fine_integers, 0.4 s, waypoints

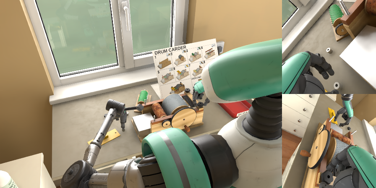R 472 -165 986, -1 -1 -100, 26 96 -1, 14, tips 16 27 124, 15 68 125, 7 44 71, -10 41 64, -21 40 58. L 570 204 895, 0 3 -100, -96 27 1, 30, tips 15 -25 124, 23 -69 125, 6 -69 125, -10 -40 66, -21 -39 60. Base. Camera -216 330 1655, 77 -23 -59, -32 -95 -5
47189,-16503,98642,-4171,-31062,119,1433,1629,2710,12389,1480,6848,12541,678,4439,7127,-974,4068,6433,-2120,4049,5753,57004,20357,89545,-18957,24886,356,2972,1516,-2454,12433,2340,-6927,12524,631,-6923,12495,-1011,-4010,6584,-2149,-3902,5965,0,0,0

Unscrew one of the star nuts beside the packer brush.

47181,-16514,98647,-4170,-31063,121,0,1438,3711,12168,1728,5793,12330,669,4454,7071,-978,4070,6399,-2096,4050,5754,57001,20357,89547,-18957,24886,356,2956,1535,-2462,12434,2338,-6886,12525,630,-6931,12492,-1019,-4031,6546,-2123,-3905,5969,-3,0,1
